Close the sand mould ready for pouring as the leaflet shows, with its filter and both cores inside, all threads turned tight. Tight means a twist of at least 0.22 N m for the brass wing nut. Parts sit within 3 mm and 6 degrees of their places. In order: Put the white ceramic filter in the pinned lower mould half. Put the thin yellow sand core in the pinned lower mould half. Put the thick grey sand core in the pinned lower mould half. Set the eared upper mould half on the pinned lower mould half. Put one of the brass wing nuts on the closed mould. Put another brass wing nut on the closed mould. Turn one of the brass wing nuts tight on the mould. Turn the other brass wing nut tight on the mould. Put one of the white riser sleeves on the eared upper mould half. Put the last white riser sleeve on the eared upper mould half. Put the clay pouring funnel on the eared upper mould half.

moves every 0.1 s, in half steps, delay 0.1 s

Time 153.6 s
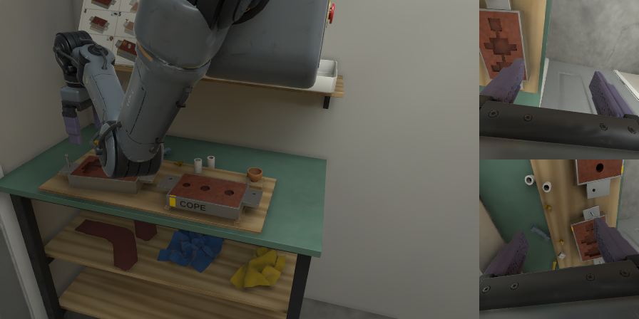C528 R460580511500600500476500403094e510475552 L406597454500600500476500403094e454568384

hold
B500502496
B498509484
B497517469
B496525455
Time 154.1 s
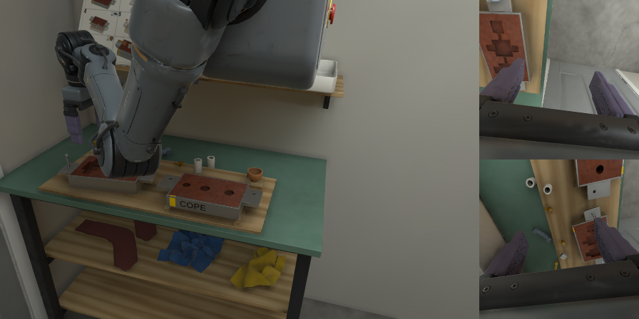C528 R467580510500600500470500405094e517475548 L409597456500600500470500405094e453568383

B495532443
B495537435
B495539431
B495538430
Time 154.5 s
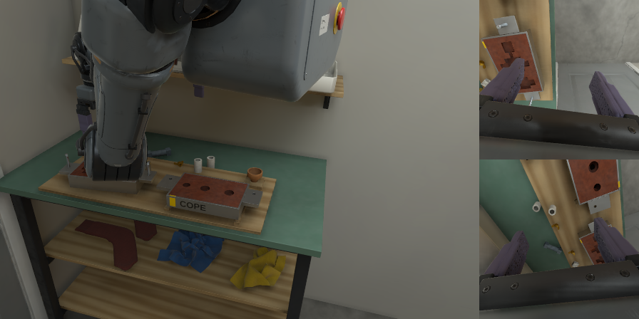C528 R483580502500600500454500411094e542476530 L417597459500600500454500411094e447568379

B495536433
B495533440
B496528450
B497520463
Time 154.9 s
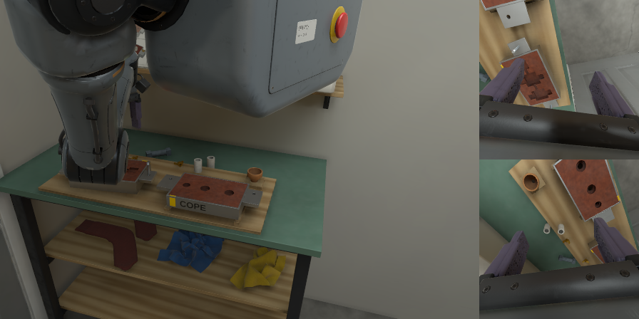C528 R499580491500600500438500421094e562476508 L426597461500600500438500421094e441568377

B498512478
B500504491
B501500494
B501498488
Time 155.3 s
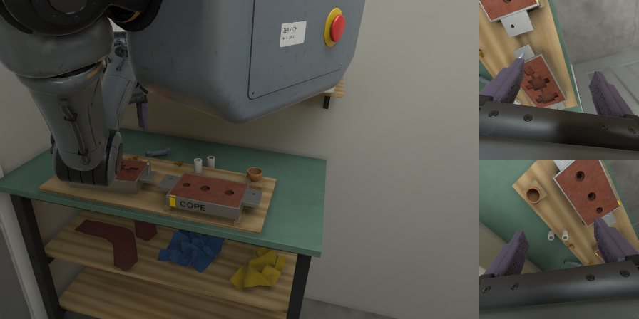C528 R503580489500600500435500424094e566475502 L428597462500600500435500424094e439568377

B501498477
B502499467
B503499459
B504498452
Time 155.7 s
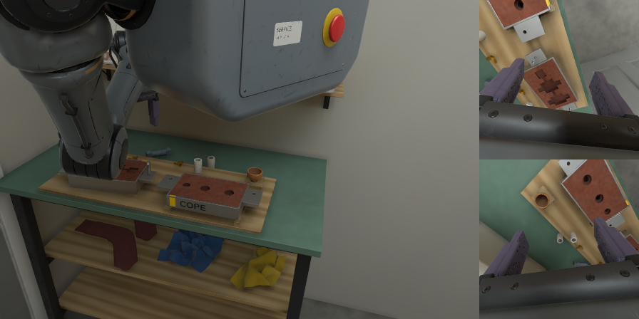C528 R513580489500600500428500430094e577475497 L437597469500600500428500431094e440568384

B504498445
B504498438
B505497433
B505496429
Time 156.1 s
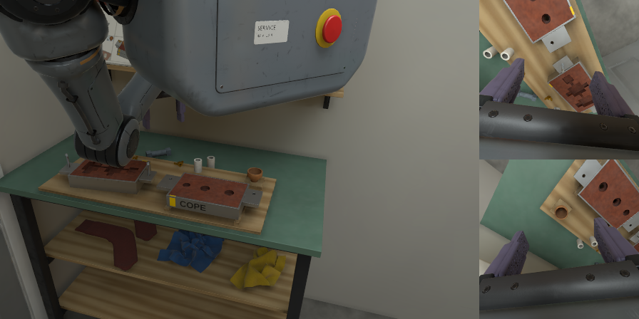C528 R537580487500600500415500447094e598475483 L458597484500600500415500447094e442568398

B505496425
B506497421
B506497420
B506496420
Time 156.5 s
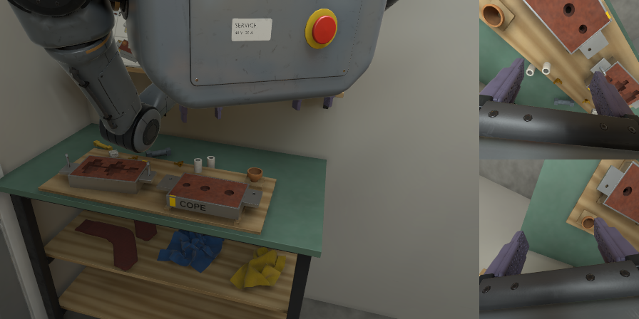C528 R559580480500600500406500466094e621476461 L481597493500600500406500466094e449568414

B506496420
B506496420
B505496422
B505497426
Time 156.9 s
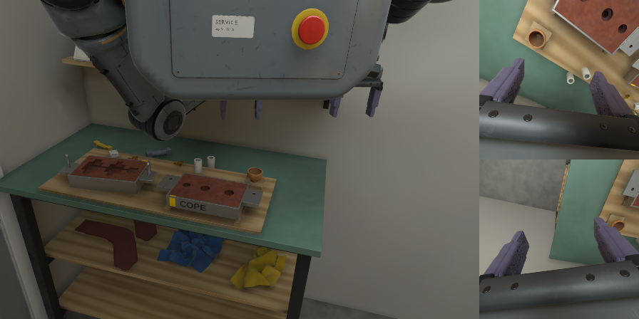C528 R583580466500600500401500490094e638476432 L511597498500600500400500490094e460568429

B505497431
B505497436
B504497441
B504498448
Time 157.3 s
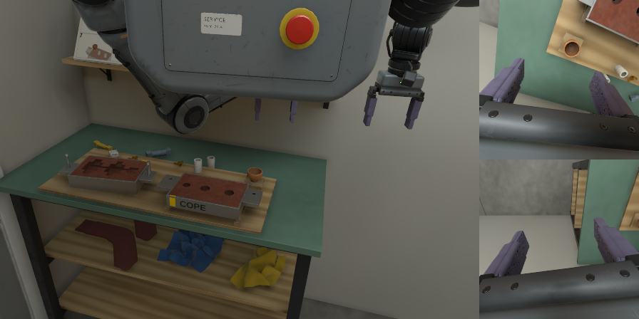C528 R599580451500600500400500510094e647476407 L535597496500600500401500510094e472568439

B503498455
B503498463
B502499471
B501499480
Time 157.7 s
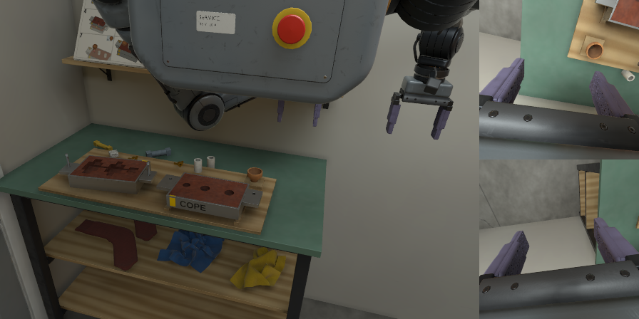C528 R607580440500600500402500522094e649475391 L549597493500600500402500522094e479568443

B501500489
hold
hold
hold
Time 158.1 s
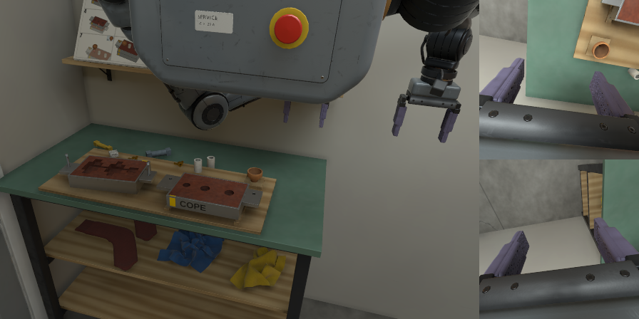C528 R608580438500600500403500523094e649475388 L551597492500600500403500524094e480568444

hold
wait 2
R499502501501500501500
R496504504503498503500
R496506507506496503500
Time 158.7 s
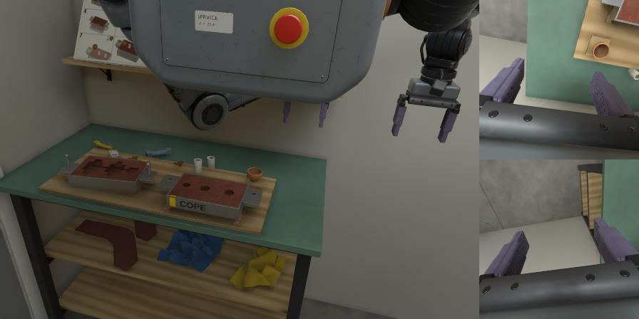C528 R608581439499600501403499523094e649476388 L551597492500600500403500524094e480568444

R493510510508494506500
R490512513511494509500
R488514517514494509500
R487514521517492509500
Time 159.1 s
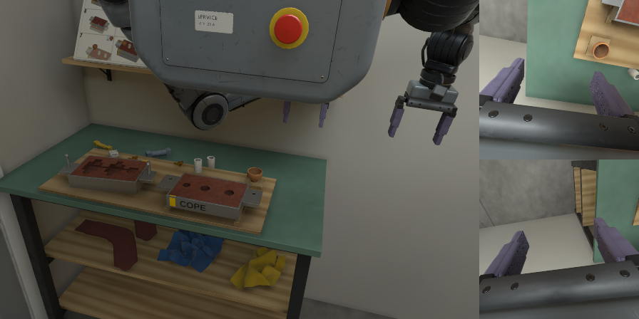C528 R606583442493599509402492518094e651481383 L551597492500600500403500524094e480568444

R486516522520490509500
R487516524521490507500
R485516528524492507500
R488516531527494507500
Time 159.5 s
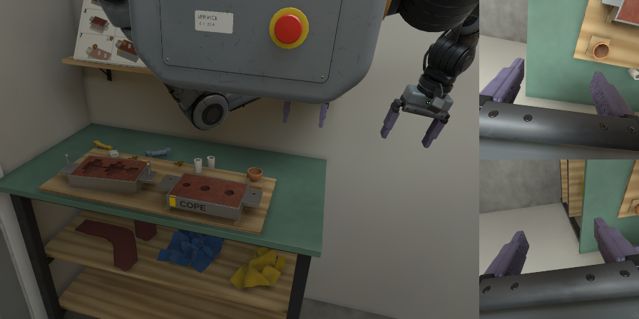C528 R603586447487596524402484509094e652492374 L551597492500600500403500524094e480568444

R488516531527494505500
R491514531530496502500
R495514532530498499500
R498516530528500498500
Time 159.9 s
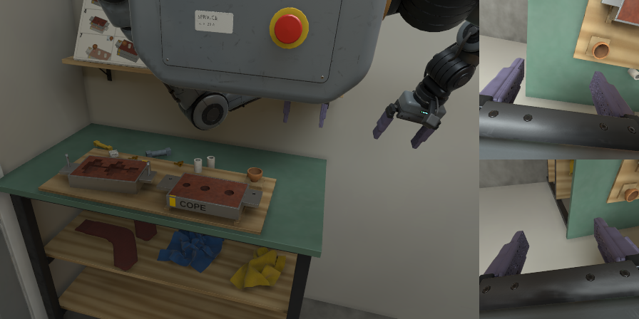C528 R601590454484589543402481502094e649509362 L551597492500600500403500524094e480568444

R504514530527502493500e470578443
R507514524526506492500e458584440
R508516520523508489500e451586438
R513518513519510488500e443584444
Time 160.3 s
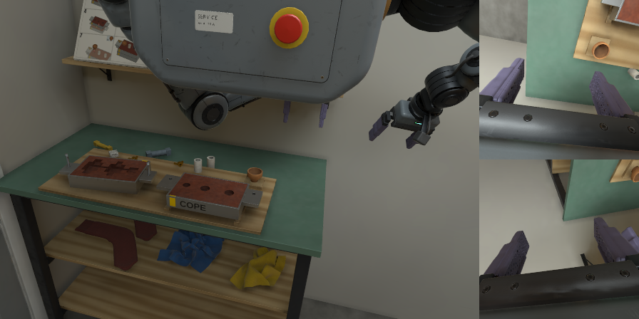C528 R602593459489581558401486502094e641526350 L551597492500600500403500524094e480568444

R513520510516512487500e434582447
R513524502512514486500e427578451
R511528495506514486500e421574454
R510530487500514486500e417570461
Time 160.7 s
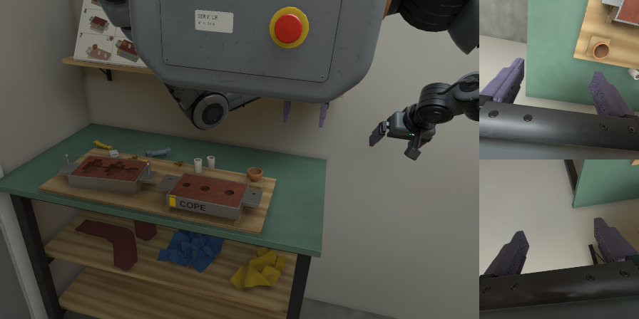C528 R605598460503575566401495510094e626543339 L551597492500600500403500524094e480568444

R506532483496514487500e411564466
R500536477493514490500e408560472
R495538474489514491500e406554477
R488538470486512494500e405548483
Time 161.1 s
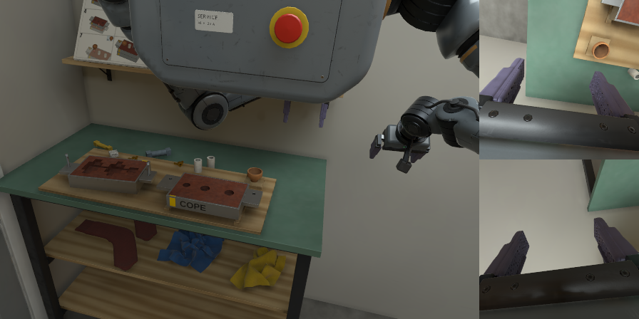C528 R606605456516577562402504520094e606557333 L551597492500600500403500524094e480568444

R479538470484510498500e407540487
R475538469483508500500e408534492
R469534468482506501500e411528497
R465532470482504504500e417524500
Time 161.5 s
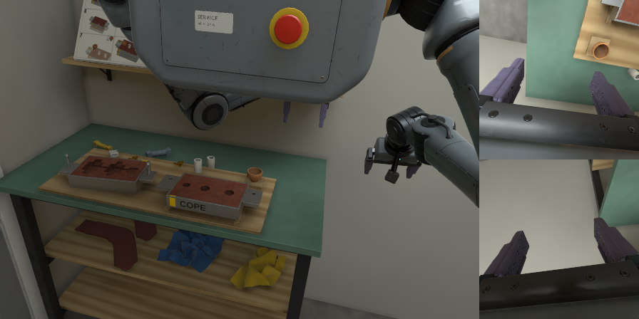C528 R601613449521584551404508526094e585564331 L551597492500600500403500524094e480568444

R464530471482502507500e424518505
R461526474483500508500e431514506
R459522478486500508500e435510508
R461520480486500508500e440508508
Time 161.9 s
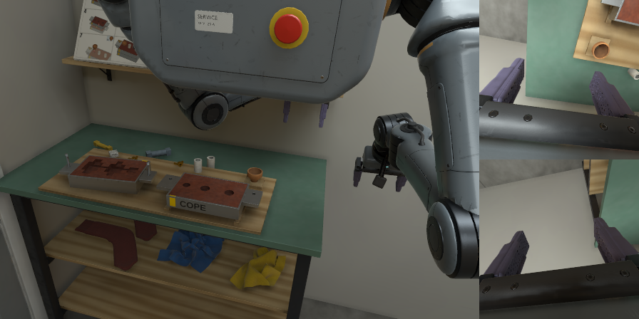C528 R591620443516591538404506526094e569568333 L551597492500600500403500524094e480568444

R463516483487498510500
R468512487490498510500
R472508488493498507500e476500504
R477506491494498506500e486500503
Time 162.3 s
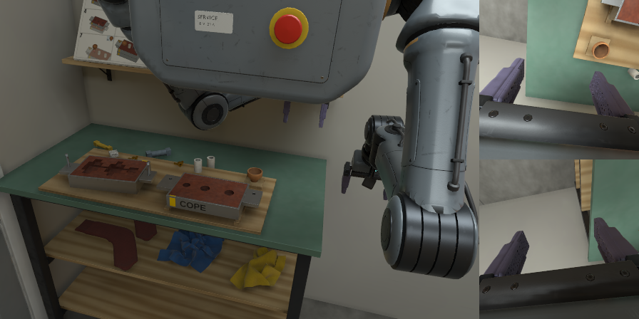C528 R585623440510594531403502525094e559568334 L551597492500600500403500524094e480568444

R483504494496498504500e483500505
R489502497497500503500e484500504
hold
hold
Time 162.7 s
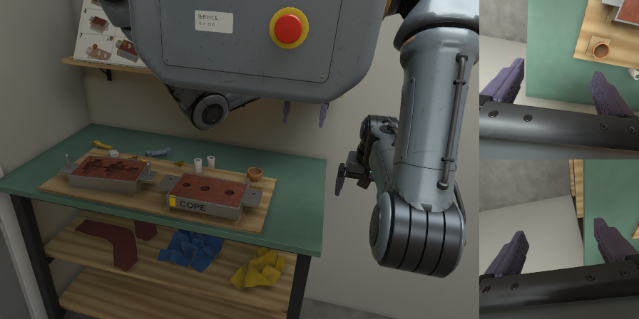C528 R581624439507596529403500524094e556568335 L551597492500600500403500524094e480568444

hold
L479508495501502499500
L456516492504502499500
L434524489507504499500
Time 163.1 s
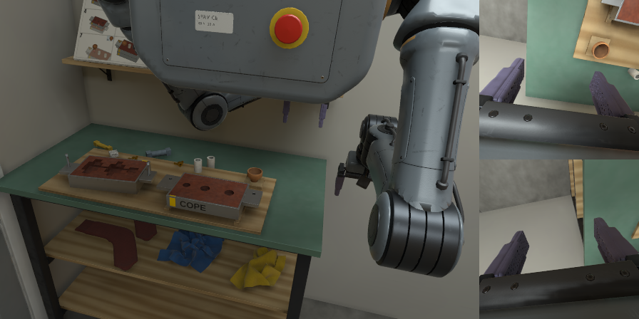C528 R582624439507596529403500524094e556568335 L548598492501600501403500524094e476571442

L424528488509504497500
L414532483510504496500
L411532483510506496500
L411534483509506497500
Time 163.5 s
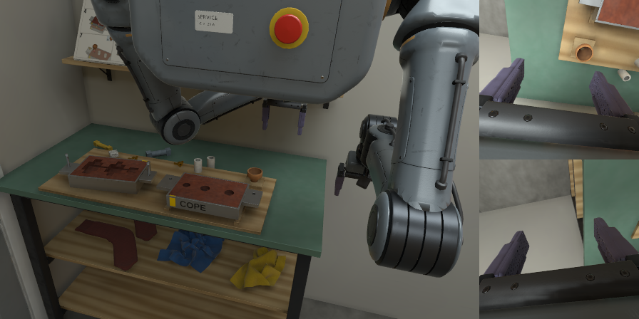C528 R581624439507596529403500524094e556568335 L530604489504600508404501528094e457579434

L413534485509506497500
L413532485510506499500
L411532483511506497500
L410534485510504496500
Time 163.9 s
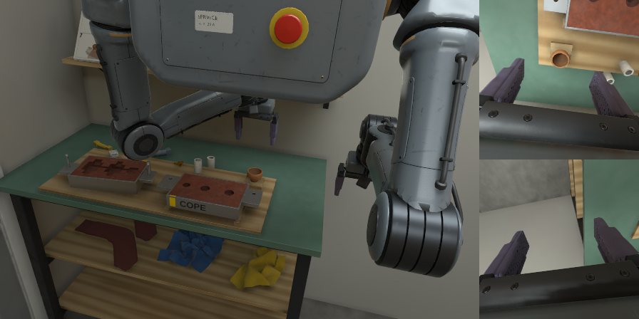C528 R581624439507596529403500524094e556568335 L511611486506599515405501532094e439581421

L411534483509504497500
L415532485510504499500
L418530485510504499500
L427528488510504499500
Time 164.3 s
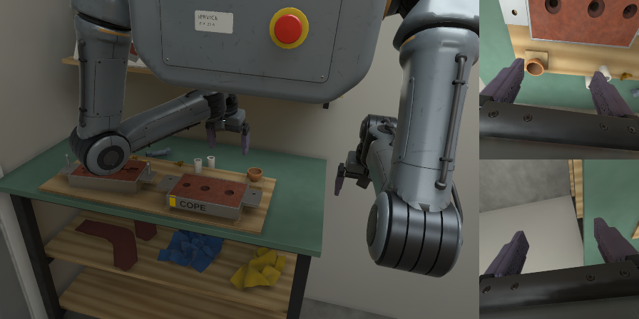C528 R581624439507596529403500524094e556568335 L492618482509597522407501536094e429580400

L437524489507504499500
L449518491507504499500
L462514492
L480508497503500500500
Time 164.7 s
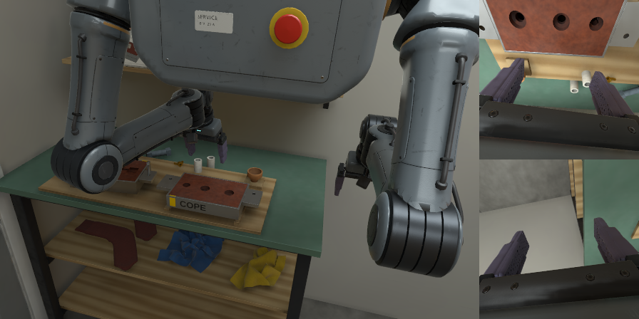C528 R581624439507596529403500524094e556568335 L479623480512596526408501539094e436577383

L493502501
hold
hold
hold
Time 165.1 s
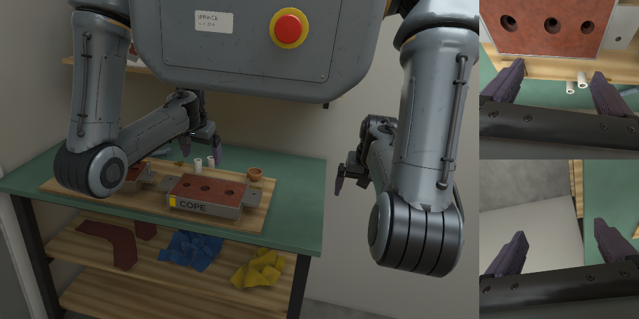C528 R581624439507596529403500524094e556568335 L477623480512595527408500539094e437577382

B501506500
B504517500
B507530500
B509541500
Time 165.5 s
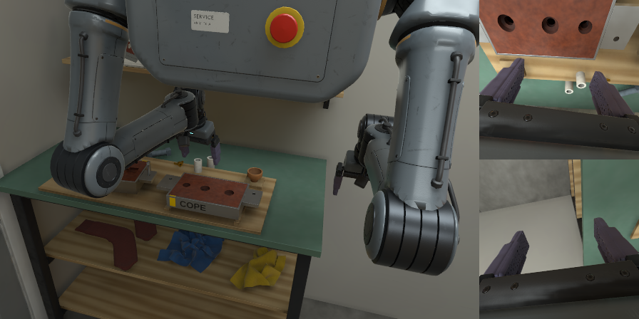C528 R577624441507596529403500524094e550568338 L473624482512596527408500539094e430577385

B510549500
B512556499
B513560499
B513562499
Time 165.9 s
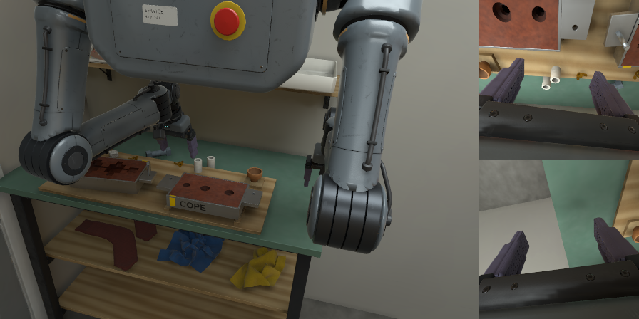C528 R557624451507596529403500524094e528568349 L452624492512596527408500539094e409577396

B513561500
B513558500
B511552500
B509544499
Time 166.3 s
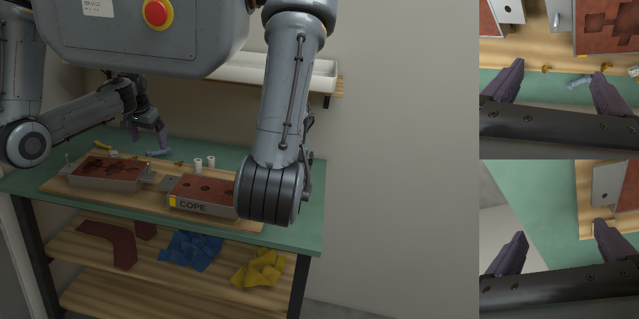C528 R532624463507595529403500524094e505568360 L428623504512595527408500539094e385577407

B507534499
B505523500
B503511500
hold
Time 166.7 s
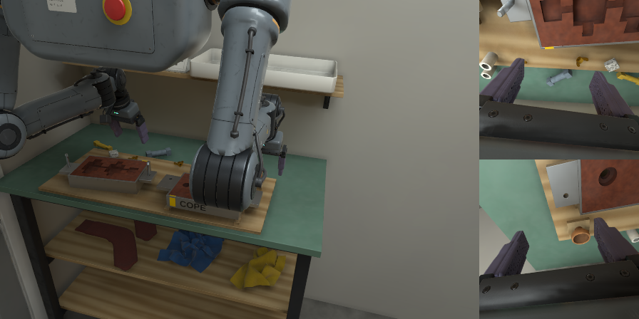C528 R519624469507596529403500524094e495568365 L415623510512596527408500539094e375577412

hold
hold
hold
hold
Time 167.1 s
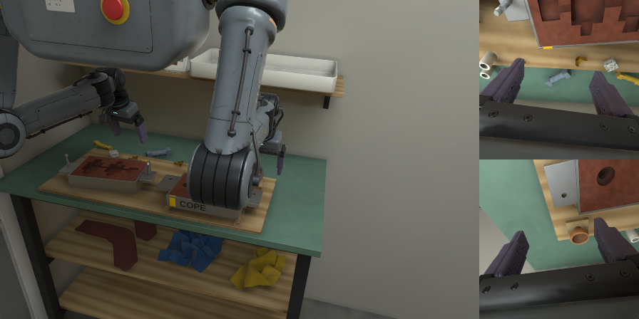C528 R520624468507596529403500524094e495568365 L416624510512596527408500539094e375577412

L488512514496490499500
L474524528492478497460
L470530535489472497460
L467532535486470497460
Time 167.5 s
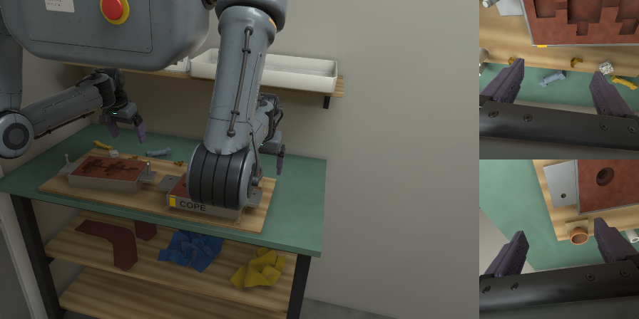C528 R520624468507595529403500524094e495568365 L412627514511596524404503529094e383579415

L466532536487468498500
L466532536487468498500
L463532536489470500500
L467530538489470500468
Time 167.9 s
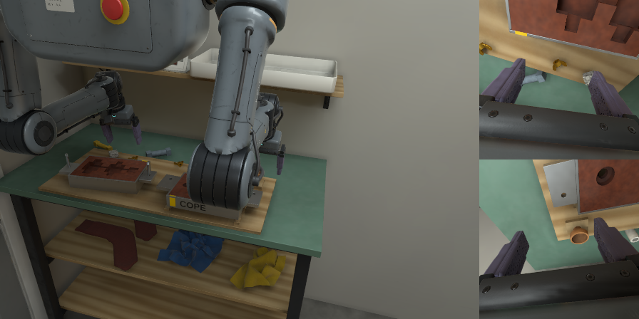C528 R520624468507595529403500524094e495568365 L405634522507598517400507505077e389581426

L466532536489468500500
L464532538489468500500
L466532536490468501500
L466530539491470503500
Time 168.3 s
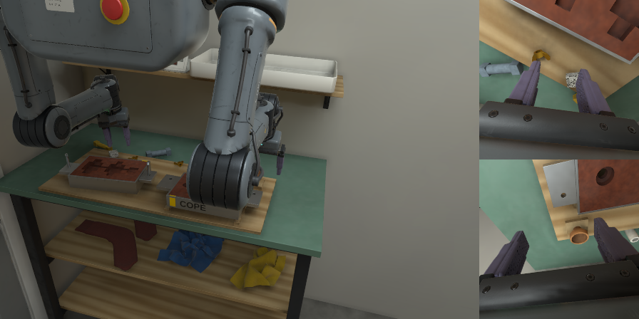C528 R520624468507595529403500524094e495568365 L398641530505599509402506480052e391582438

L466530536490470504500
L467530535489470503500
L471526531491474503500
L477520525494478503500
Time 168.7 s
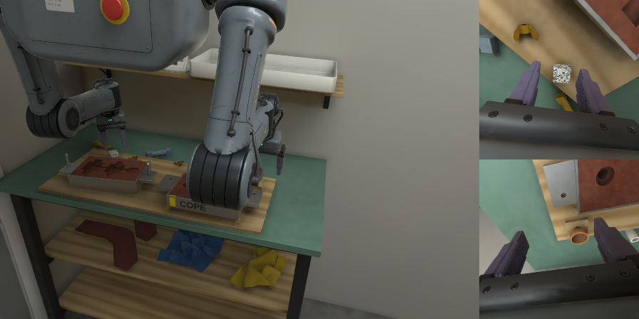C528 R520624469507595529403500524094e495568365 L390649539501600501410501456052e391582451

L487512513
hold
L501500499500500500500
hold
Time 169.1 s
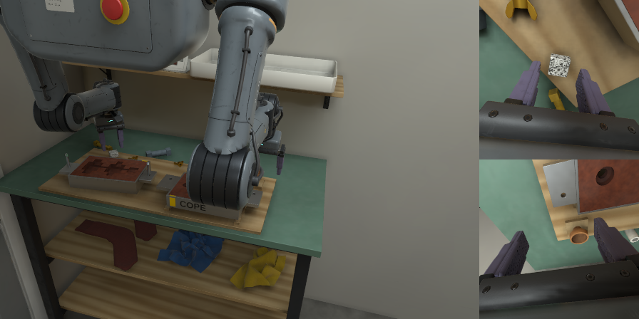C528 R520624468507596529403500524094e495568365 L388650541500600500412500452052e391581453

hold
hold
L500514500
L500526500
L501526499
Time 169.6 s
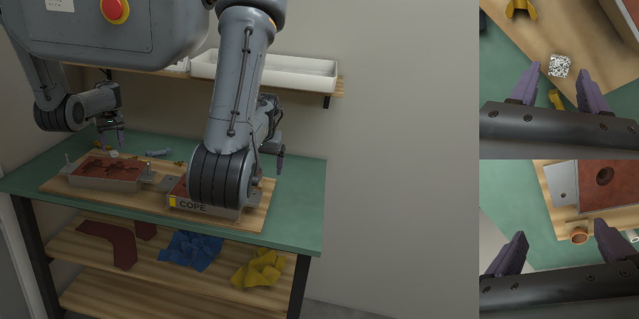C528 R520624469507596529403500524094e495568365 L388652541500600500412500452052e392581454

L500518500
L500510500
hold
L500500500
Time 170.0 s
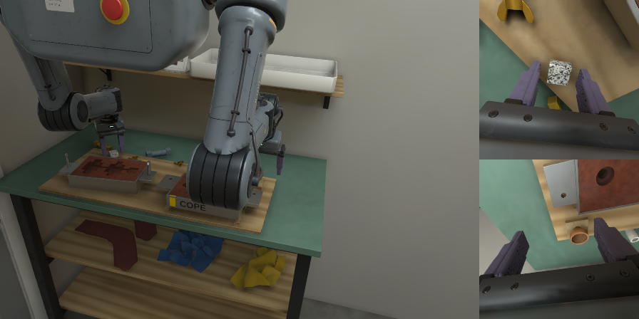C528 R520624468507596529403500524094e495568365 L388656541500600500412500452052e393581454

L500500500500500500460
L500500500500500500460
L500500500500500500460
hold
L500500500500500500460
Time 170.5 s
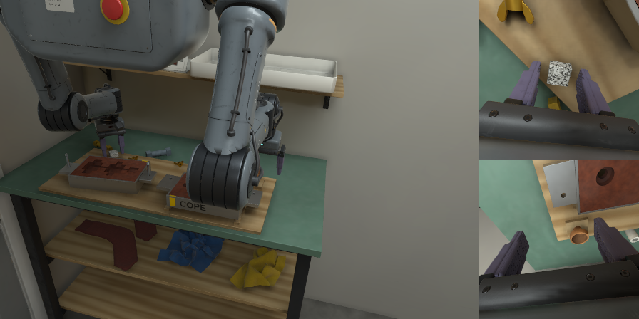C528 R520624468507596529403500524094e495568365 L388656541500600500412500452032e393581454

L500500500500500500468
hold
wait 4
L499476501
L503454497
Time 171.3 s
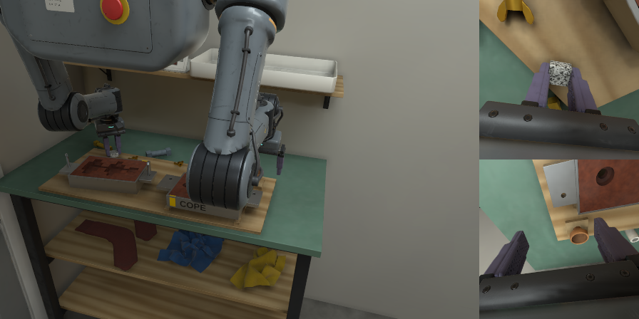C528 R520624468507596529403500524094e495568365 L388655541500600500412500452029e392581454

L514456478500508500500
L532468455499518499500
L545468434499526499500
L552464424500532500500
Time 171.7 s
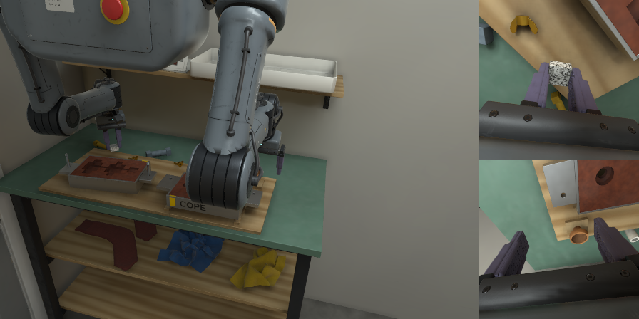C528 R520624468507596529403500524094e494568365 L393646534500600500408500460030e387582444

L556466417500534500500
L562472415499534499500
L562480415499534499500
L559488415500534500500
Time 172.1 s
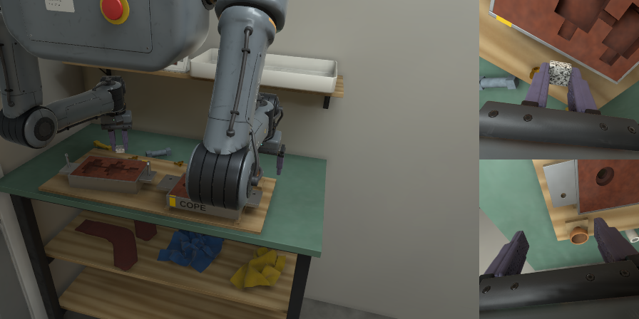C528 R520624468507596529403500524094e494568365 L405639516500600500401500484029e378582430

L553498423500530500500
L546510436499526499500
L535520452499520499500
L522526468500514500500
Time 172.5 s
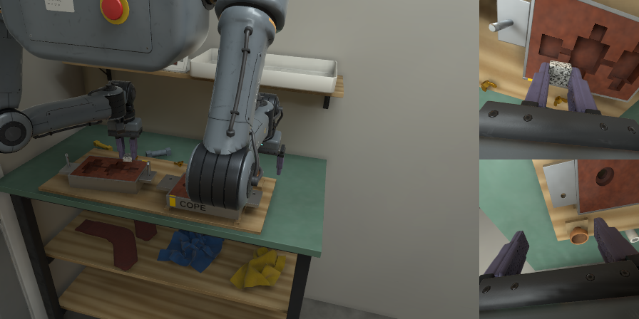C528 R520624468507596529403500524094e495568365 L416639500500600500400500506029e372579422

L510518485
hold
hold
hold
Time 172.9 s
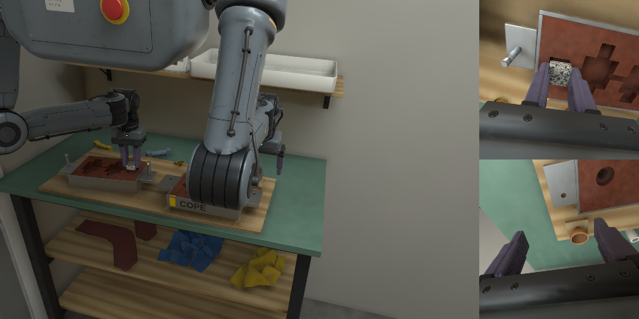C528 R520624469507596529403500524094e495568365 L418642497500600500401500510029e372579421

hold
L500504500497500500500
L501508499496502501500
L501510499
L500508500
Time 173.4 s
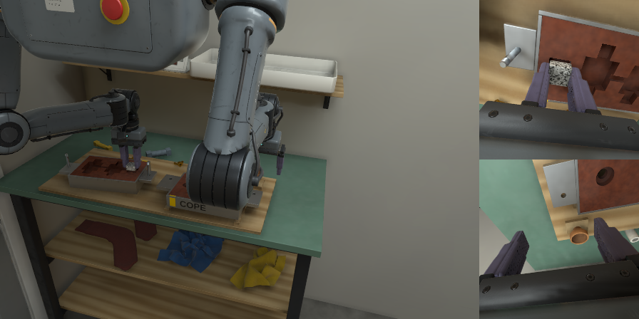C528 R520624468507595529403500524094e495568365 L418643497500600498401500511029e373580422

L500508500
L500508500
L499506499
hold
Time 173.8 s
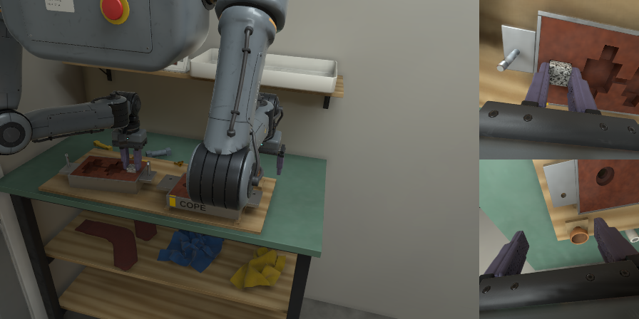C528 R520624468507596529403500524094e495568365 L418645497500600498401500511029e374580421

L500500500
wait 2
L500504500
L500508500500500500515
hold
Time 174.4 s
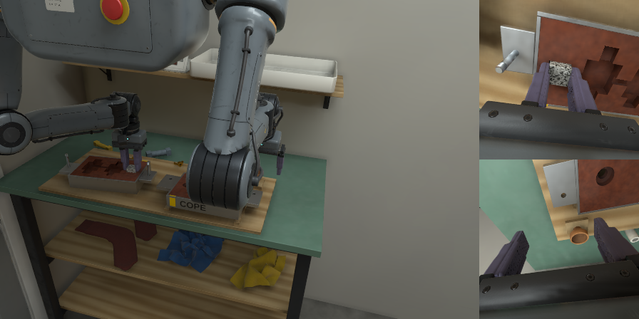C528 R520624468507596529403500524094e495568365 L418646497500600498401500511029e375580421

hold
hold
hold
hold
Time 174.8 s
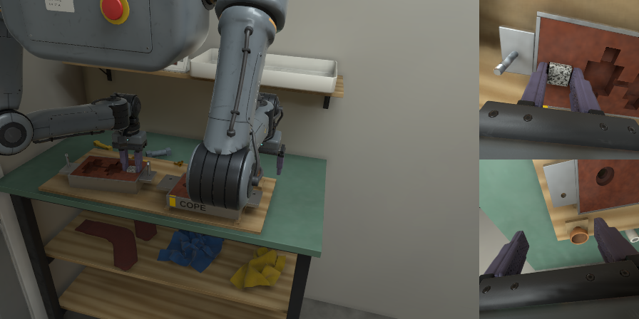C528 R520624468507596529403500524094e495568365 L418646497500600498401500511044e375580421

hold
hold
L500484500
L497470503500498500482
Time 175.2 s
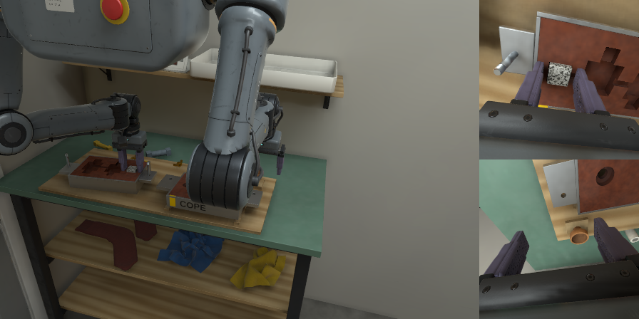C528 R520624468507596529403500524094e495568365 L418646496500600498401500511044e374580421

L477470517500490500500
L454478530500480500500
L436478543500470500500
L427478551501466501500
